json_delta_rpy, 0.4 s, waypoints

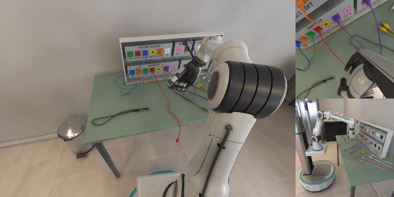R 564 -26 128, -33 80 -50, 48 -31 -82, 15, tips 24 41 155, 25 93 157, 9 61 105, -14 57 93, -30 56 84. Base. Camera 23 148 583, 71 -7 -70, -10 -100 0

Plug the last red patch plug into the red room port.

{"arm": {"position": {"x": -34.4, "y": -14.2, "z": -2.9}, "rotation": {"roll": -9.0, "pitch": -12.6, "yaw": 22.2}, "thumb": {"thumb_x": 0.1, "thumb_y": -0.4, "thumb_z": 0.1}, "index": {"index_x": 0.0, "index_y": -0.1, "index_z": -0.1}, "middle": {"middle_x": 0.0, "middle_y": 0.1, "middle_z": -0.3}, "ring": {"ring_x": -0.1, "ring_y": 0.0, "ring_z": 0.2}, "little": {"little_x": 0.2, "little_y": 0.1, "little_z": 0.0}}, "base": {"forward": 0.2, "left": 0.0, "turn_left": 0.0}}
